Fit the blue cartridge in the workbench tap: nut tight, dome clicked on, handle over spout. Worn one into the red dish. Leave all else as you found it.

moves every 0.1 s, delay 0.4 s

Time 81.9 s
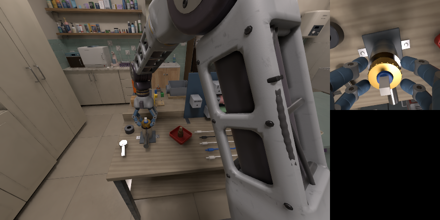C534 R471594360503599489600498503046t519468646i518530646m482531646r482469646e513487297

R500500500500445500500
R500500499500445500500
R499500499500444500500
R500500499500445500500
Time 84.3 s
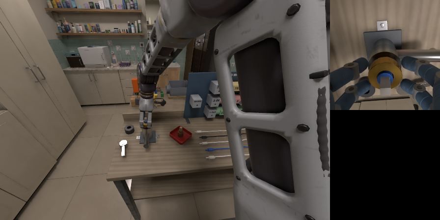C534 R471594360489599496514497401045t518469646i518531646m482531646r482470646e517483292

Rt500503500i500496500m500496500r500503500
R500500500500501500500t500507500i500493500m500493500r500507500
Rt500510500i500490500m500490500r500510500
Rt500506499i500490498m500491498r500509498
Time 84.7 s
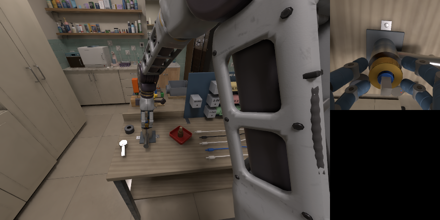C534 R471594360489599495521497402045t518469646i518531646m482531646r482470646e517484293

Rt500519493i500471488m500471488r500528489
R500500500500501500500t500533482i500453470m500452470r500546472
R500500500500517500500t500539476i500447461m500446460r500552462
R500499500500539500500m500448462
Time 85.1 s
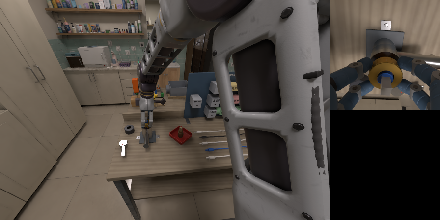C534 R471594360489599495521497402033t518476646i518525647m482525647r482476646e517484293

R500499500500552500500t498536478m500449463
R500499500500556500500t498535479i500448463
R500499500500556500500r500550464
R500499500501555500500
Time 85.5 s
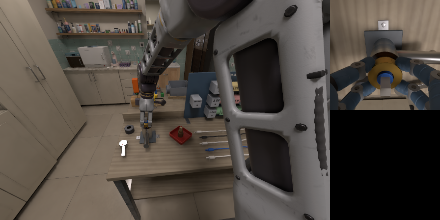C534 R471595360489599497503497400026t520480644i518522645m482521645r482479645e517483293

R500499500501554500500
R499499500500554500500
R499499500500554500500
R499499500500554500500
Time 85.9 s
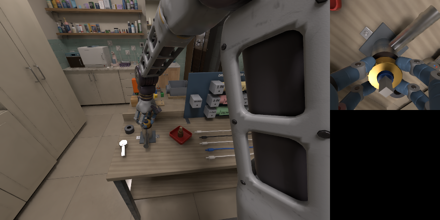C534 R471595360490599506430497429025t520481644i518522645m482521645r482480645e518482289

R499499500500554500500
R499499500500555500500
R499499501500556500500
R499499501500557500500
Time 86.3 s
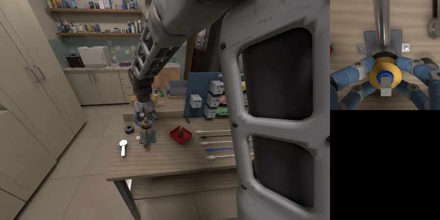C534 R471595360498599511400498501025t521480644i518522645m482521645r482479645e516481287

R500499501500557500500
R500499501500556500500t497535479i501449463m501450464r501550463
R500499501499556500500
R500499501499557500500i501448463m501450464r501550463
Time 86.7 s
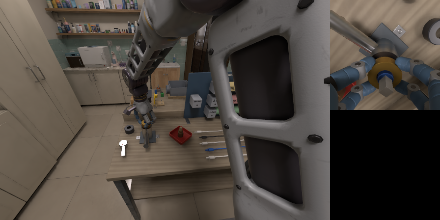C534 R471595360507599509432498573025t521480644i518522645m482520645r482479645e513483289

R500499501500557500500i501448462m501450463r501550463
R500500501500557500500i501448462m501450463r501550463
R500499501499557500500i501449462m501450463r501550463
R501499501499556500500i501449463m501450464r501550463
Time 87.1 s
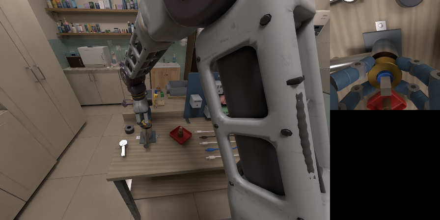C534 R471595360512599501508498600025t520480644i518522645m482520645r482479645e511485292

R501499501500556500500i502448462m502450463r502550463
R501499501500556500500i502448463m502450464r502550463
R501499501499557500500i502449463m502450464r502550463
R501499501499557501500i502449462m502450463r502550463
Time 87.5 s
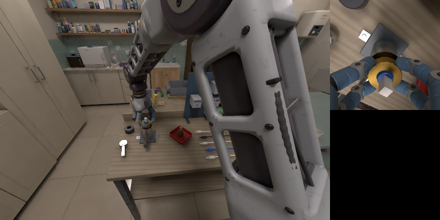C534 R471595360509599492580498560025t520480644i518522645m482520645r482479645e510487296

R501499501500557501500i502448462m502450463r502550463
R501499500500556500500i502448462m502450463r502550463
R501499500500546500500i502448463m502450464r502550463
R501499501500524501500i502448462m502450463r502550463
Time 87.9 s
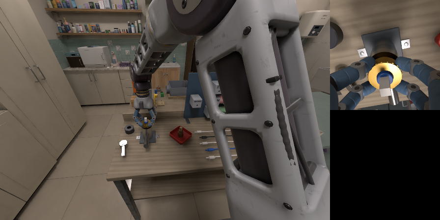C534 R471595360501599488598497482025t520480644i518522645m482521645r482479645e512487297

R501499501500507501500i502448462m502450463r502550463
Ri502448463m502450464r502550463
Ri502448463m502450464r502550463
R500499501500500501500t498521491i502467484m502468484r502532484
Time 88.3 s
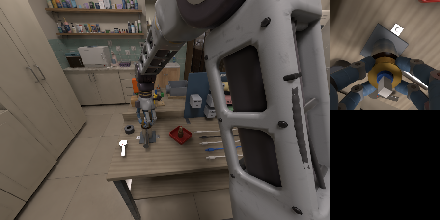C534 R471595360493599491562497422025t520480644i518522645m482521645r482479645e515485295

Rt500502499i500496499m500496499r500504499
R501499501500501501500t500499500i500500501m500499500r500500501
Rm500499500
Rt500500499i500499500m500499500r500500499
R500500500t500500499i500499499m500499499r500500499
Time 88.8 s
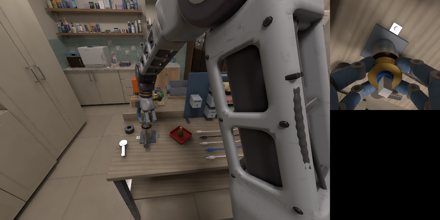C534 R471595360493599491560497420026t520480644i518522645m482521645r482479645e515485295

R500500500500489500500t500497500i500502499m500502499r500497499
R500500500500467500500t500496501i500503499
R500501500500450500500
R499501500500444500500t500499500i500501500m500501499
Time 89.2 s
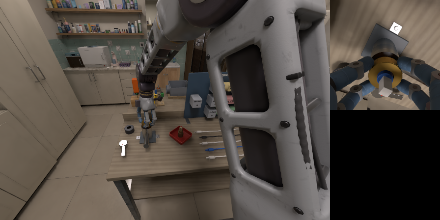C534 R471595360492599491559498419031t520478644i518525646m482524646r482477646e516485295

R499500500501444500500i500501500m500501500r500499500
R499500500501444500500
R499500499500444500500t499500501m500502501
R500500499500444500500t499498501i500501501m500502501r500498501
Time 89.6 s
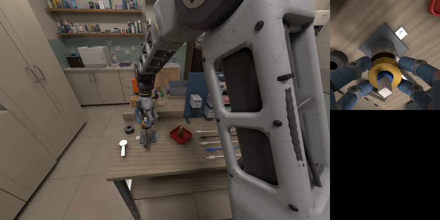C534 R471595360496599488587498451037t520474645i518527645m482526645r482474645e514486297

R500500499500444500500t499497502i500502501m500502501r500497501
R499500500500444500500t499497501m500502501
R499500500500444500500t499497501
R500500499500443500500
